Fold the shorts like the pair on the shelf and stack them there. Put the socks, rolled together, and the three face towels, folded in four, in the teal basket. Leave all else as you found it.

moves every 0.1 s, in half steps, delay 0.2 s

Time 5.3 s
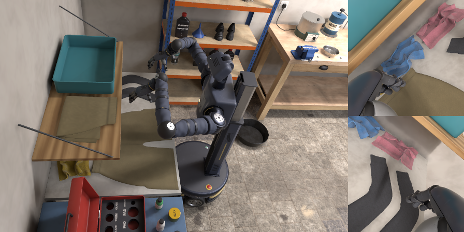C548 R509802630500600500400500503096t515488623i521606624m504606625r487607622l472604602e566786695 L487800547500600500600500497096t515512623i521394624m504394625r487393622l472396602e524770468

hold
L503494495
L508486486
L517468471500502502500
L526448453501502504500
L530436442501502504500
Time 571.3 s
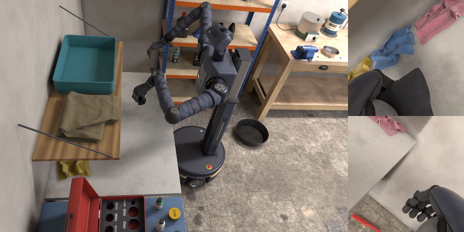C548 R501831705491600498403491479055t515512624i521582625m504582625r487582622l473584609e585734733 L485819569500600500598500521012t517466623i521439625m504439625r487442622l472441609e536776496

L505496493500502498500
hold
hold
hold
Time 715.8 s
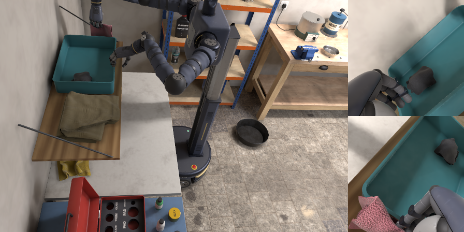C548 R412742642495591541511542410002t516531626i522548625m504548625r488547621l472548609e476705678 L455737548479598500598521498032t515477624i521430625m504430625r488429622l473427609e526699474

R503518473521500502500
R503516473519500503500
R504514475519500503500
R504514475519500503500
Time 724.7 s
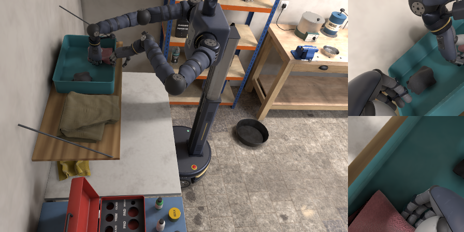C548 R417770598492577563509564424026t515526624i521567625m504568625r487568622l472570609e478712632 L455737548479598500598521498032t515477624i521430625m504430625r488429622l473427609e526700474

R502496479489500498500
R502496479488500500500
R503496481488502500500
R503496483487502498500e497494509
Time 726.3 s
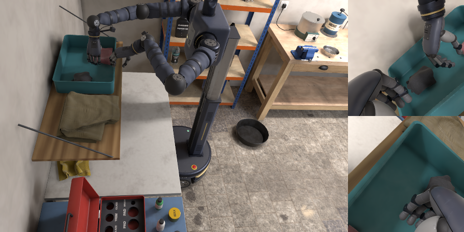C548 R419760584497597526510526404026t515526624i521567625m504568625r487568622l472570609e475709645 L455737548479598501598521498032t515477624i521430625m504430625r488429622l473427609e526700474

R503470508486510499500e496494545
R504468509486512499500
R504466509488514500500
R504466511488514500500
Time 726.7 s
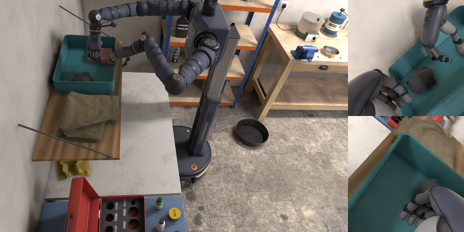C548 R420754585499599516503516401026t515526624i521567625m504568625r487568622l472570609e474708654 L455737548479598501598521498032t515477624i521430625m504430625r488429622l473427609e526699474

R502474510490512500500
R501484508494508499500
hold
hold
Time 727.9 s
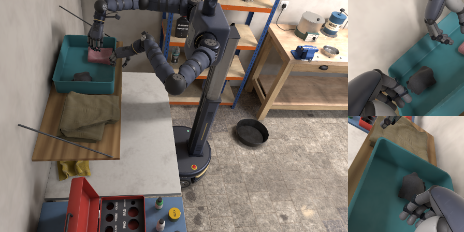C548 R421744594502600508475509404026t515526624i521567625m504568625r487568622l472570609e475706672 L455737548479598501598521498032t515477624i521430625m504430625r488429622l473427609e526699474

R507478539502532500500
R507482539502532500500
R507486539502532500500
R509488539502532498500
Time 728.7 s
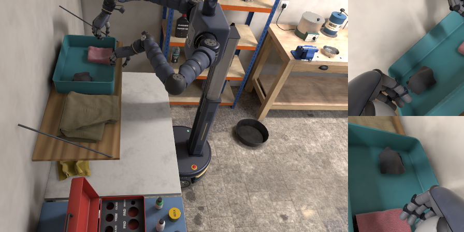C548 R425737611508599508434512426026t515526624i521567625m504568625r487568622l472570609e480700690 L455737548479598501598521498032t515477624i521430625m504430625r488429622l473427609e526700474

R517492538504532497500
R519494537504532497500
R519494537503532495500
R521496537503532495500e514484524
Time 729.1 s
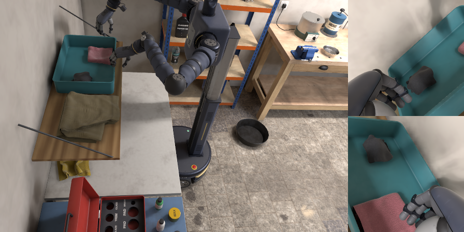C548 R428735619512599508418514444026t515526624i521567625m504568625r487568622l472570609e483698697 L455737548479598501598521498032t515477624i521430625m504430625r488429622l473427609e526700474

R521496535503530495500
R517498525502522498500
R511498516502514498500
R505500507
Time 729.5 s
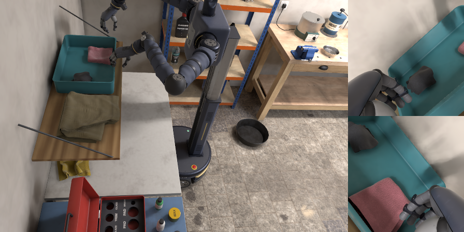C548 R432734626516599506409517463026t515526624i521567625m504568625r487568622l472570609e486696701 L455737548479598501598521498032t515477624i521430625m504430625r488429622l473427609e526700474

hold
hold
hold
Rt500497500i500503500m500503500r500503500l500503500
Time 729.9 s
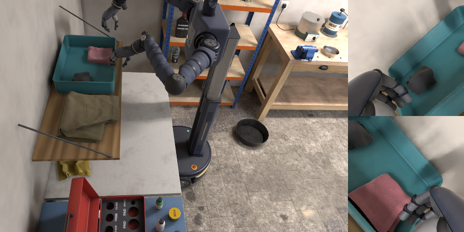C548 R433734627517598506408518465026t515526624i521567625m504568625r487568622l472570609e487696702 L455737548479598500598521498032t515477624i521430625m504430625r488429622l473427609e526700474

R504500501 L504500501
R508500501 L508500501
R514500498498500502500 L511500502
R522500496499500504500 L515498503500500498500
R530500495499500504500 L517498505
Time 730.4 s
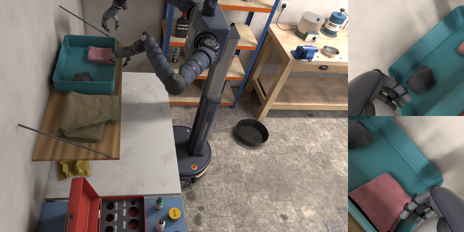C548 R434734627516598506408518465032t515524624i521570625m504570625r487571622l472573609e487696703 L456737548479598500598521498032t515477624i521430625m504430625r488429622l473427609e526700474

R535498492497502507500 L521496506500500498500
R541498491496502509500 L524496508499502496500
R548500487496502511500 L526496508499502496500
R554500484496502511500 L530496509501502494500
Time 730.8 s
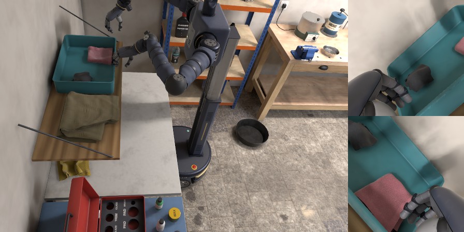C548 R440734625512599504407513466032t515523624i521570625m504570625r487571622l472573609e489697706 L460737549481598500598519497032t515477624i521430625m504430625r488429622l473427609e526699474

R562500483494502513500 L532494510501502494500
R567500480495502515500e508496511 L537494512499502494500
R575500478495502517500 L539494513499502494500
R577500478493502518500 L539494513501502492500
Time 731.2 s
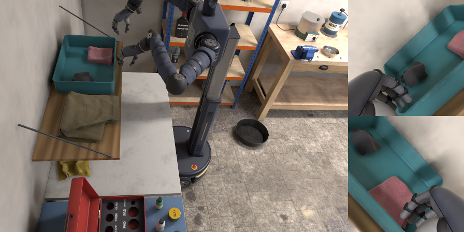C548 R452735622502600501406502467032t515523624i521570625m504570625r487571622l472573609e491697709 L466736551484599501599516496032t515477624i521430625m504430625r488429622l473427609e527698473

R562502483494502513500 L530496511
R539500489497500507500 L522496508499502496500
R517500493498500502500
R504500497500500500500
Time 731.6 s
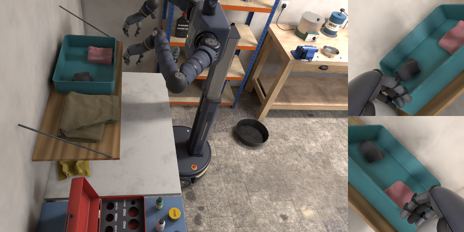C548 R466734618491599496406490468032t515523624i521570625m504570625r487571622l472573609e491697708 L474735553488599501599512495032t515477624i521430625m504430625r488429622l473427609e526697474

hold
hold
Re502496502 Le500496500
R502504500 L502502500
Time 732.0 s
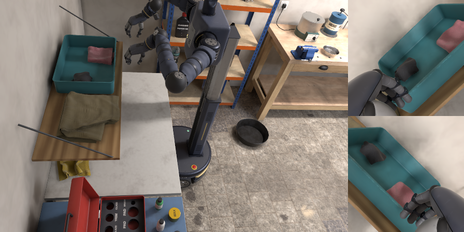C548 R467734617490599496406490468032t515523624i521570625m504570625r487571622l472573609e490697708 L474735554489599501599511494032t515477624i521430625m504430625r488429622l473427609e526696474

R500510500e500508502 L500508500e500508500
R500516500e500516500 L500516500e500518500
R500524500e500524500 L500524500e500524500
R500528500e500530500 L500530500e500530500
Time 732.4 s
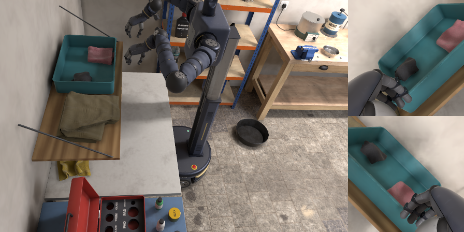C548 R467737617490599496406490468032t515523624i521570625m504570625r487571622l472573609e491699708 L475736554489599501599511494032t515477624i521430625m504430625r488429622l473427609e526698474

R500534500e500536500 L500536500e500536500
R500540500e500542502 L500542500e500542500
R500548500e500546502 L500546500e500546500
R500554500e500550502 L500552500e500550500
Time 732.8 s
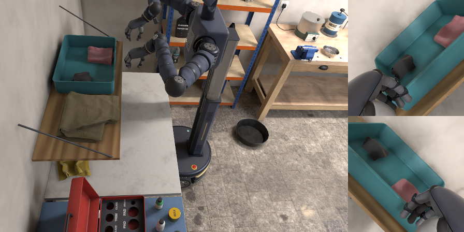C548 R467744617490599496406490468032t515523624i521570625m504570625r487571622l472573609e491706708 L475744554489599501599511494032t515477624i521430625m504430625r488429622l473427609e526706474

R500554500e500552502 L500554500e500550500
R500550500e500550502 L500550500e500548500
R500546500e500546502 L500546500e500546500
R500544500e500544500 L502544500e500544502
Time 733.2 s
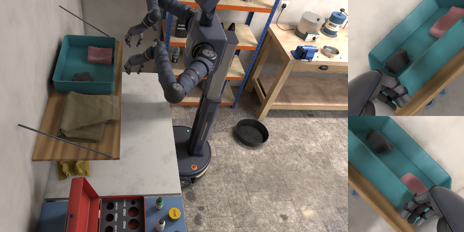C548 R467754617490599496406490468032t515523624i521570625m504570625r487571622l472573609e491717708 L474754554489599501599511494032t515477624i521430625m504430625r488429622l473427609e526716474

R500546502e500546500 L502546500e500546502
R500546500e500546500 L500546500e498546502
R500542500e500542500 L500542500e500544500
R500538500e500540500 L500538500e500538502
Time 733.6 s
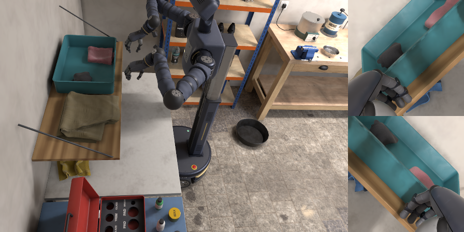C548 R467764617490599496406490468032t515523624i521570625m504570625r487571622l472573609e491727708 L475764554489599501599511494032t515477624i521430625m504430625r488429622l473427609e526726474

R500540500e500542500 L500540500e500540500
R500544500e500544500 L500544500e498546502
R500544500e500542500 L500544500e500544500
R500538500e500538500 L500538500e500536502
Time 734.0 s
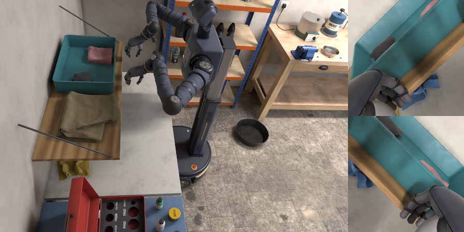C548 R467773617490599496406490468032t515523624i521570625m504570625r487571622l472573609e491736708 L475773554489599501599511494032t515477624i521430625m504430625r488429622l473427609e526735474

R502538500e500542500 L500538500e500538500
R502540500e500542500 L502540500e500544500
R500544500e500544500 L502544500e500544502
R500542500e500544502 L500544500e500544500
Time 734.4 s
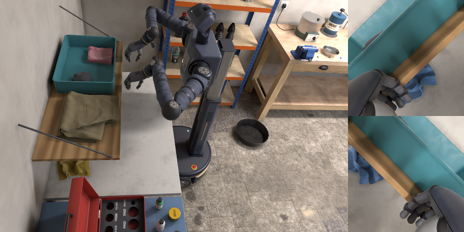C548 R467782617490599496406490468032t515523624i521570625m504570625r487571622l472573609e491745708 L474782554489599501599511494032t515477624i521430625m504430625r488429622l473427609e526744474

R500544500e500544502 L498544500e498544502
R500546500e500544500 L500546500e498546502
R500540500e500540500 L500540502e498540500
R500536500e500538500 L500536500e500536500
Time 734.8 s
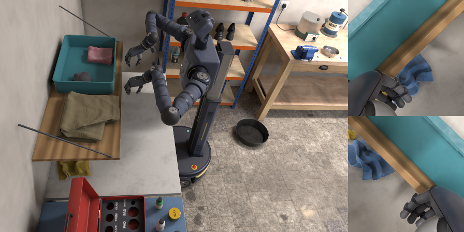C548 R467792617490599496406490468032t515523624i521570625m504570625r487571622l472573609e491754708 L474792554489599501599511494032t515477624i521430625m504430625r488429622l473427609e526754474

R500534500e500534500 L500534500e500534500
R500532500e500532500 L502532500e500532502
R500538500e500538502 L502538500e500538502
R500544500e500546502 L500544500e500546500
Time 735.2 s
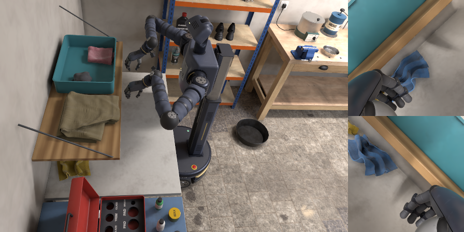C548 R467799617490599496406490468032t515523624i521570625m504570625r487571622l472573609e491762708 L474799554489599501599511494032t515477624i521430625m504430625r488429622l473427609e526761474

R500548500e500548500 L500548500e500546500
R500542500e500542500 L500542500e500542500
R502540500e500540500 L500540500e500540500
R502542500e500542502 L500540500e498542502
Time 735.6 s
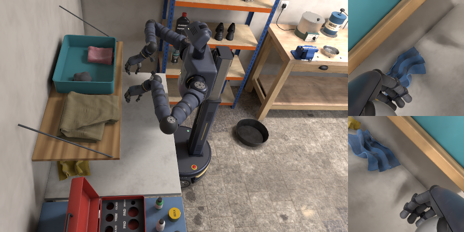C548 R467809617490599496406490468032t515523624i521570625m504570625r487571622l472573609e491771708 L475809554489599501599511494032t515477624i521430625m504430625r488429622l473427609e526770474

R500546500e500546502 L500544500e498546502
R500544500e500546502 L500546500e500546500
R500544500e500544500 L500546500e500544500
R500538500e500538500 L500538500e500538500
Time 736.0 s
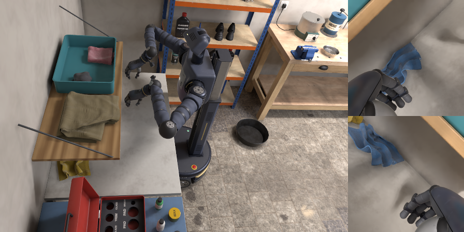C548 R467818617490599496406490468032t515523624i521570625m504570625r487571622l472573609e491781708 L474818554489599501599511494032t515477624i521430625m504430625r488429622l473427609e526780474

R500536500e500536502 L502534500e500536502
R500534502e500538500 L502534500e500540502
R500532502e500536500 L500532500e500536502
R500526500e500530500 L498526500e498530502
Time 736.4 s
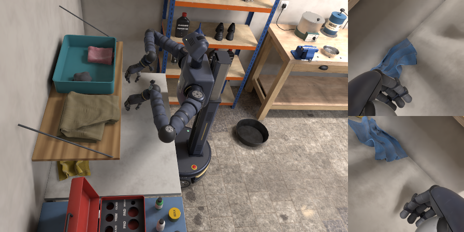C548 R467827617490599496406490468032t515523624i521570625m504570625r487571622l472573609e491789708 L475826554489599501599511494032t515477624i521430625m504430625r488429622l473427609e526788474

R500520500e500522500 L500520500e500524500
R500512500e500512500 L502514500
hold
hold
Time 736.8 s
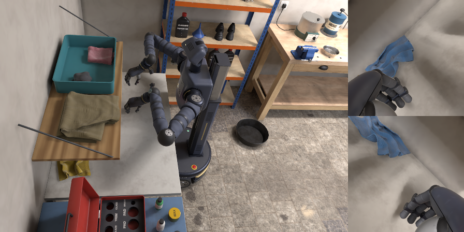C548 R467832617490599496406490468032t515523624i521570625m504570625r487571622l472573609e491794708 L474832554489599501599511494032t515477624i521430625m504430625r488429622l473427609e526793474

hold
hold
R499502494 L497502494
R498504486498500502500 L493502485500498502500
R493506473499500504500 L486504470
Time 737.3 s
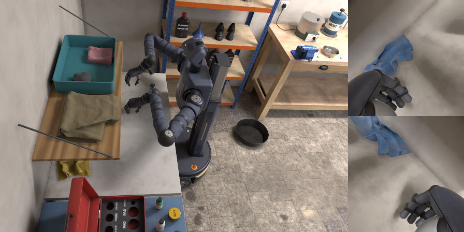C548 R467832617490599496406490468032t515523624i521570625m504570625r487571622l472573609e490794707 L474832553489599501599511494032t515477624i521430625m504430625r488429622l473427609e527794473

R491508463499500506500 L480508457501498504500
R488508455499500506500 L477508451499498506500
R486508456499500506500 L477508451499496506500
R484508458497500507500 L475508454501496506500
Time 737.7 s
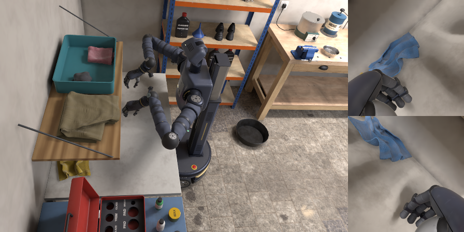C548 R464833608486599495406485468032t515523624i521570625m504570625r487571622l472573609e485795700 L470833544486599500599514496032t515477624i521430625m504430625r488429622l473427609e534796470

R484508458497500507500 L473508454501498506500
R484508456 L473508454499498506500
R482508457499500504500 L473508454499498506500
R480510457497500507500e483502462 L472508456501500506500
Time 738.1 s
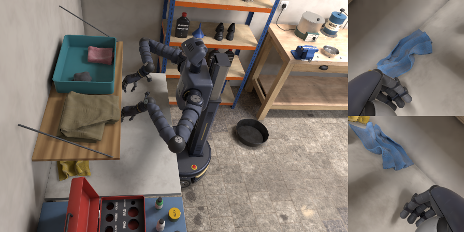C548 R461835600483598494407482469032t515523624i521570625m504570625r487571622l472573609e481797691 L465835535482598500598518498032t515477624i521430625m504430625r488429622l473427609e542798467

R480510459 L472508458501500506500
R480508457499500504500 L472508458499500506500
R480508457499500504500 L470508459499500506500
R478508455499500504500 L468508457501500506500
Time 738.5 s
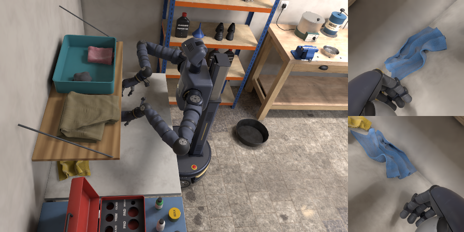C548 R457837591479598493408478469032t515523624i521570625m504570625r487571622l472573609e477798682 L459837526478598500598522498032t515477624i521430625m504430625r488429622l473427609e548799465

R474510456499500504500 L468508459501500506500
R474510456497500505500 L468508459499500506500
R474510458497500505500 L466508459499500506500
R472510458499500504500e493502463 L465508462501500508500
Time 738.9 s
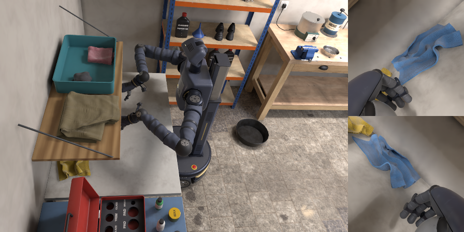C548 R451839581476597492408475469032t515523624i521570625m504570625r487571622l472573609e475800673 L452838517474597500597526498032t515477624i521430625m504430625r488429622l473427609e550800464

R472510458 L465508464501500508500
R480506467498500502500 L475508472
R488506480 L485504484e494496501
R495502493 L493500495e498496500
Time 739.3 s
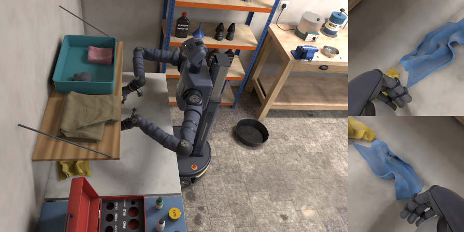C548 R446841573475596492409473469032t515523624i521570625m504570625r487571622l472573609e474801666 L445840509470595501595530498032t515477624i521430625m504430625r488429622l473427609e550800464

Le498498500
L500500500
R500500500
hold
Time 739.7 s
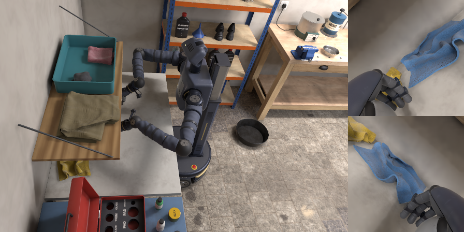C548 R445841572474596491409473469032t515523624i521570625m504570625r487571622l472573609e474801665 L444840509470595501595530498032t515477624i521430625m504430625r488429622l473427609e550800465

R496500499 L498500498
R494500499 L493500497500504502500
R493500497500502502500 L489502498500506500500
R493500497 L489502498500506500500
R493500497500502500500 L489500498500506500500
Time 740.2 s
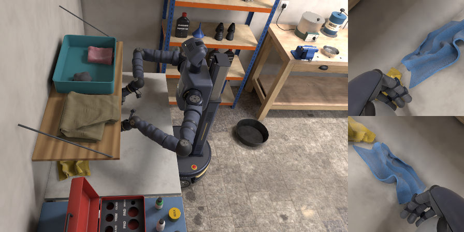C548 R444841571474596491409473470032t515523624i521570625m504570625r487571622l472573609e474801664 L443840508469595502595531496032t515477624i521430625m504430625r488429622l473427609e549800465

R491500497 L489500498500506500500
R491500497500504500500 L489500498498506500500
R491500497 L489502498498506500500
R491500496500502500500 L487502498500506500500
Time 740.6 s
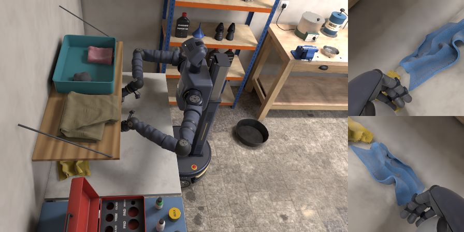C548 R442841571474596492408472471032t515523624i521570625m504570625r487571622l472573609e474802663 L440841508470595503595530492032t515477624i521430625m504430625r488429622l473427609e548800465

R491502497500502500500 L487500498500506500500
R491502497 L489500496500506500500
R491500497500502500500 L489500498500506500500
R491500496 L489502498500506500500
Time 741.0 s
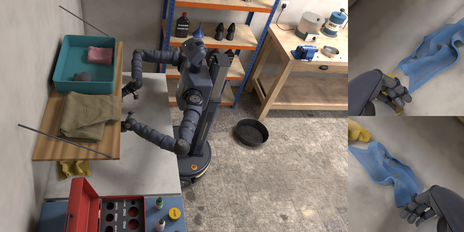C548 R440842570473596492408472473032t515523624i521570625m504570625r487571622l472573609e473802662 L437841507470595504594530487032t515477624i521430625m504430625r488429622l473427609e546800465

R491500497498502500500 L490502500
R491502497498504500500 L487502498500504500500
R491502497 L487500498500506500500
R491502497 L489500498500506500500
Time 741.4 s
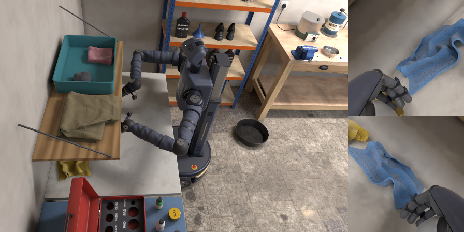C548 R439842569473596492407472474032t515523624i521570625m504570625r487571622l472573609e473802661 L435841507470595505594530484032t515477624i521430625m504430625r488429622l473427609e545800466

R491500497500502500500 L490500500500504500500
R491500497 L490502500500504500500
R491500497500502500500 L488502500500506500500
R491502497 L487502498
